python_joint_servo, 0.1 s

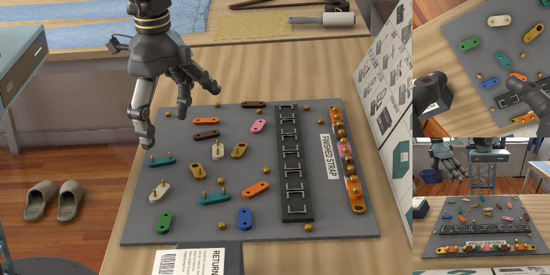R joints 44 20 19 123 -7 39 -83, 526 -233 981, 1 3 -100, 46 89 3, 83, tips 0 -61 176, 30 125 157, 0 45 175, -30 125 157. Torso joints 496. Camera 714 -1305 1512, -10 88 -47, 99 6 -9
arm.servo_j([0.763, 0.350, 0.326, 2.141, -0.123, 0.678, -1.453])
arm.gripper.move(0.083)
arm.move_thumb(0.000, -0.061, 0.176)
arm.move_index(0.030, 0.125, 0.157)
arm.move_middle(0.000, 0.045, 0.175)
arm.move_ring(-0.030, 0.125, 0.157)
torso.move(0.496)

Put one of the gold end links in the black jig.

arm.servo_j([0.716, 0.352, 0.311, 2.162, -0.105, 0.651, -1.336])
arm.gripper.move(0.065)
arm.move_thumb(0.000, -0.052, 0.176)
arm.move_middle(0.000, 0.034, 0.160)
